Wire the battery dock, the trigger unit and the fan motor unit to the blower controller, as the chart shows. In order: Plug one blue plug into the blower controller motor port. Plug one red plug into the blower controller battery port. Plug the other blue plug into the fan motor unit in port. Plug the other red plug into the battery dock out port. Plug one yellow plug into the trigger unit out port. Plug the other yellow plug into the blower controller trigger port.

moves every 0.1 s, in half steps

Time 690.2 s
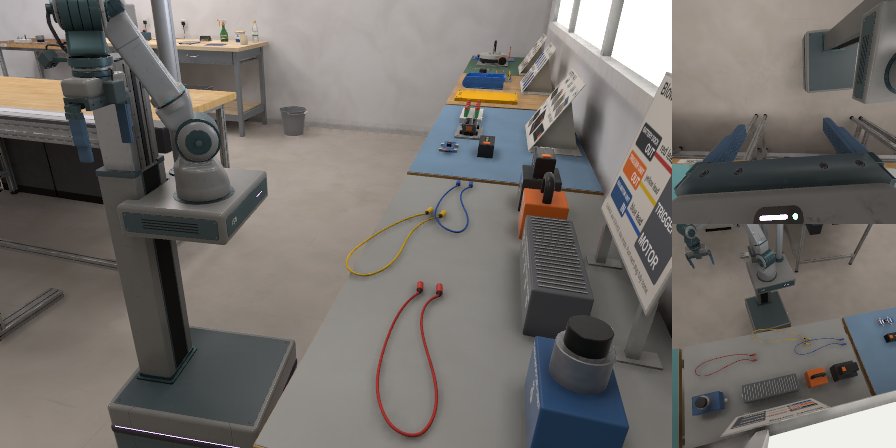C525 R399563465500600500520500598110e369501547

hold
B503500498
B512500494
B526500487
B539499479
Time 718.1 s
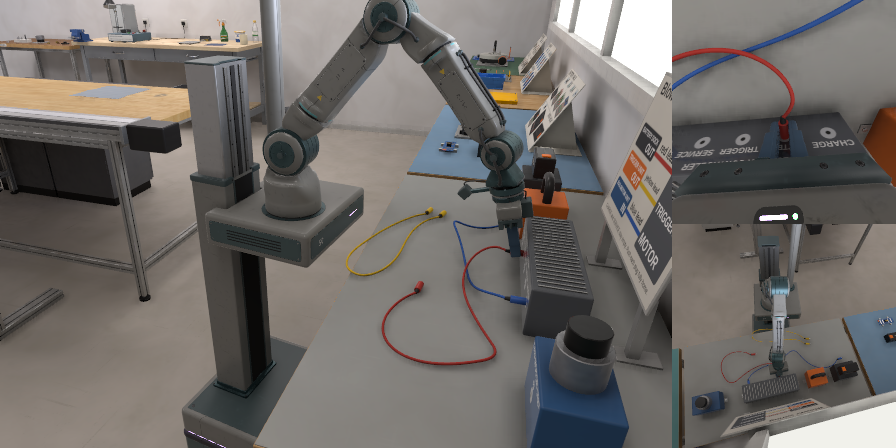C525 R598628487525597492532500595013e529510522

R506500498
R500500500
R497500502
hold
hold
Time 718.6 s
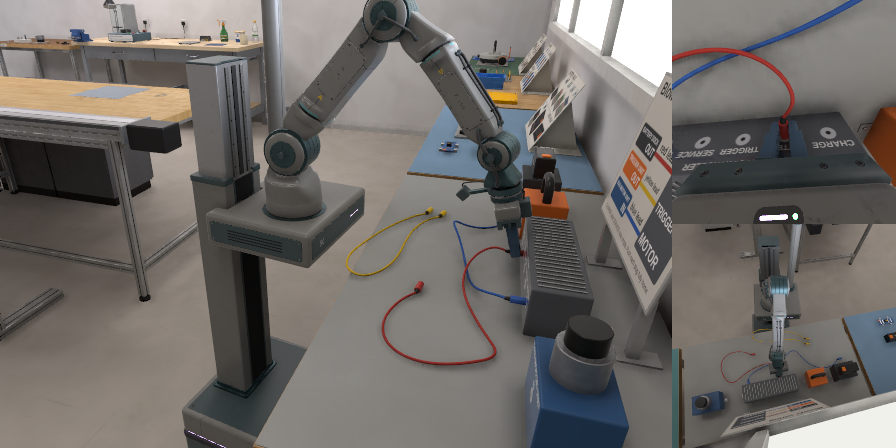C525 R598628487527596491532500595013e528509523

R497500502501498502515
hold
hold
hold
R497496500
R491486505
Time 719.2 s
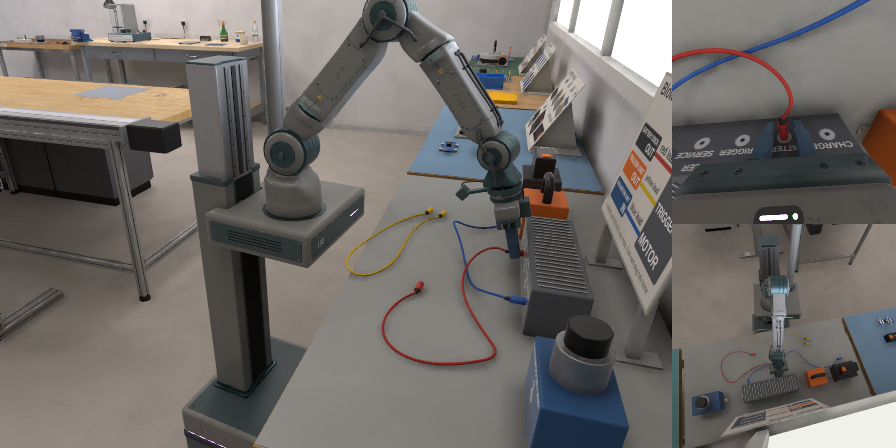C525 R598628487526596491531500595028e528509522

R481474512
R474458532498490501500e463468531
R472450555496480501500
R481452577496470501500
R496464589494464502500
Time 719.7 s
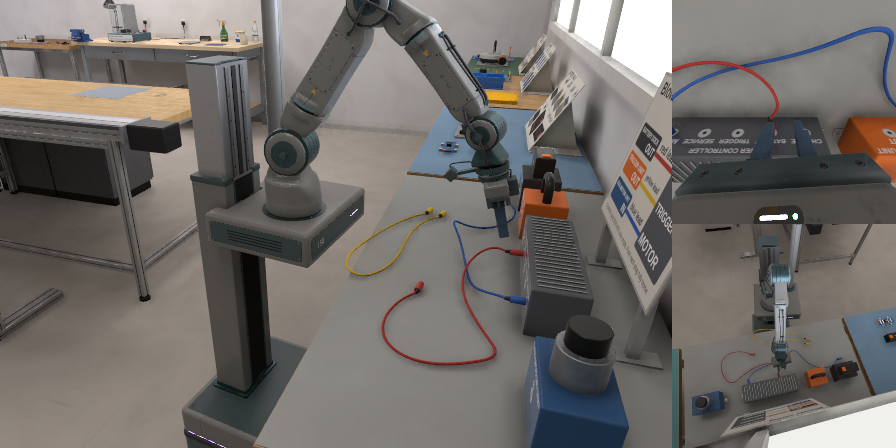C525 R593620495527596492523502597028e518502529

R510478595494460502500
R519488599494460502500
R524494597494462502500
R527498598493460500500
R530502598493460500500
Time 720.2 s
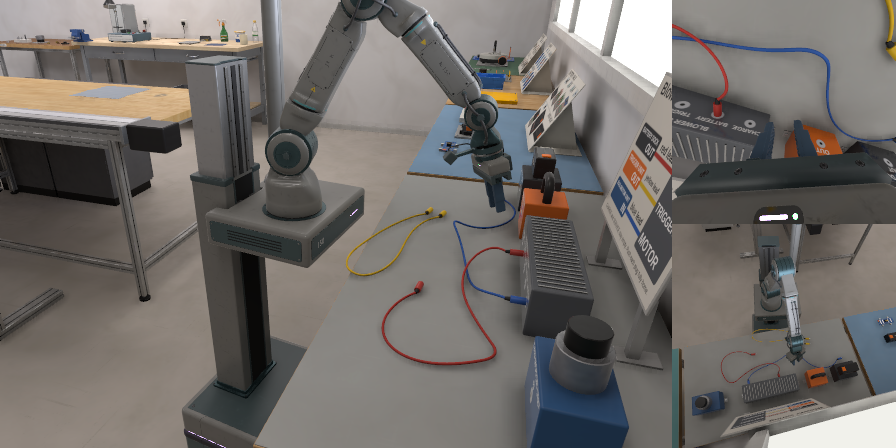C525 R597615521527596496486508599028e516500537

R532502597494460499500
R532502597494462499500
R532502597493462498500
R530502598493460498500
R530502598495460496500
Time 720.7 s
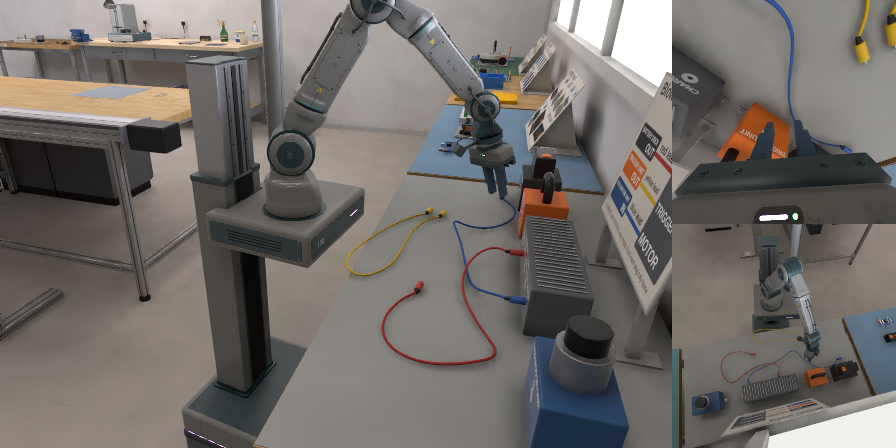C525 R604616545529596500454514587028e520502544

R530502595495460496500
R532502597495460496500
R532502597495460496500
R532504597495462496500
R532506597496462495500
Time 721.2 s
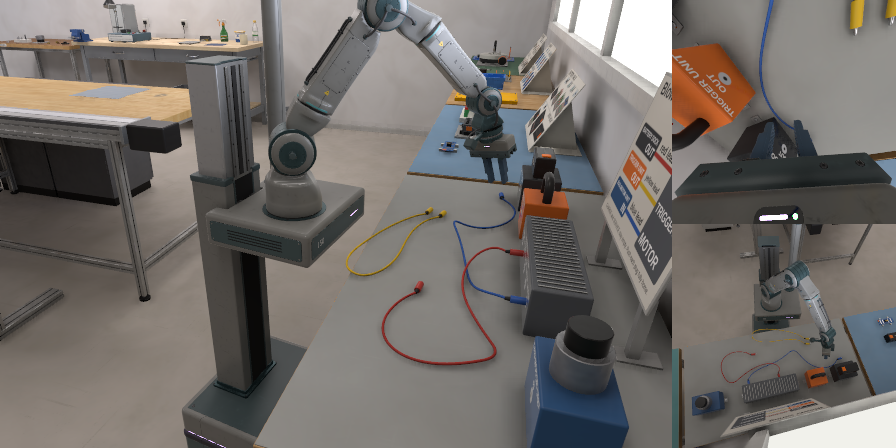C525 R612616569531595506427519566028e526506549

R533510596496460495500
R537518590496460495500
R540526585495460494500e545540529
R541540567495462494500
R538548546498464494500
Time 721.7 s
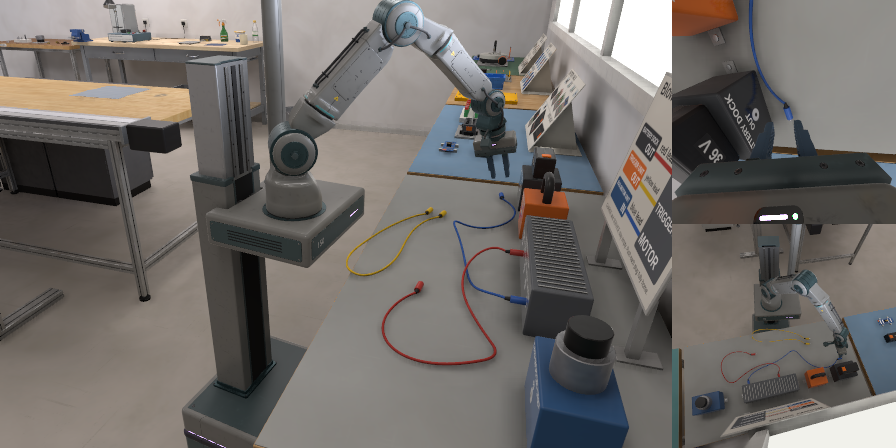C525 R621622591531594513410525537028e537515556

R530544520499470496500
R521532504499478496500
R508514501499488496500
hold
R499500498
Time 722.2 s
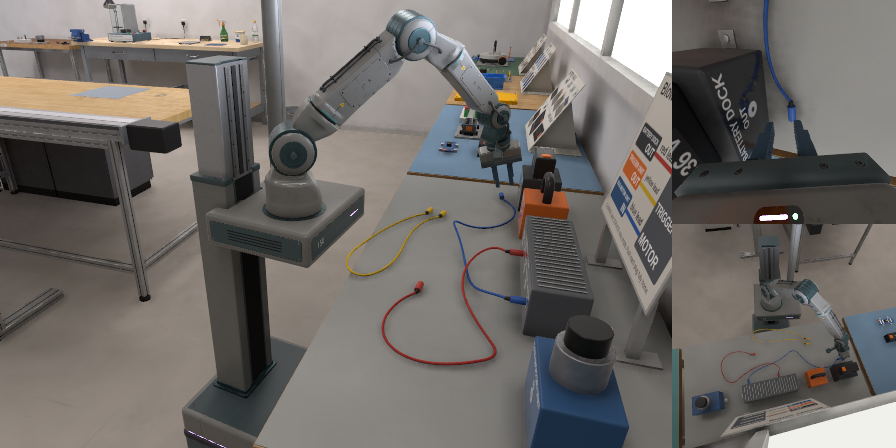C525 R626629594532593517406528521028e543521554

hold
hold
R497520500501496502494
R494540499501494502500
R496550498
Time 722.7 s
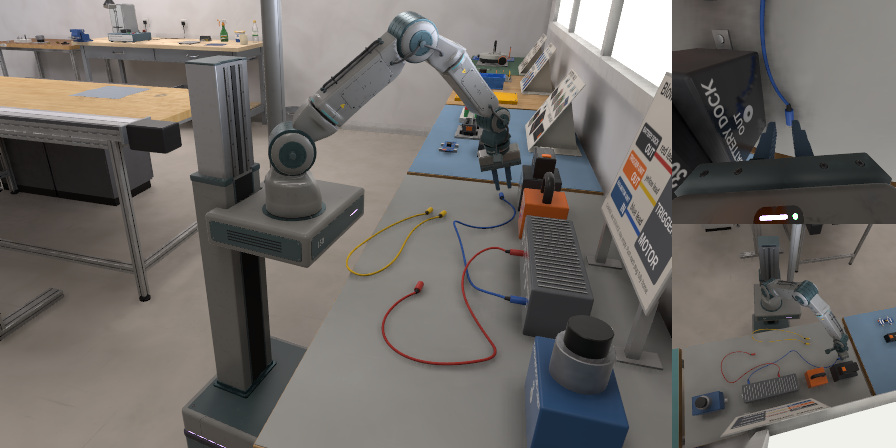C525 R625633594531593519406527520022e545523553

R497540500
R497526500
hold
R500506500500500500479
hold
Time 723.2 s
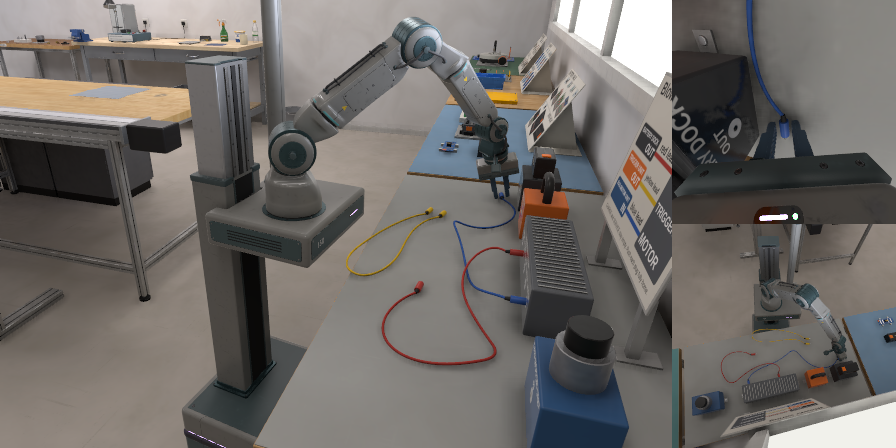C525 R624638594531593519406527519017e547525553

hold
hold
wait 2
R493486500
R481466502
R465434494500506500500
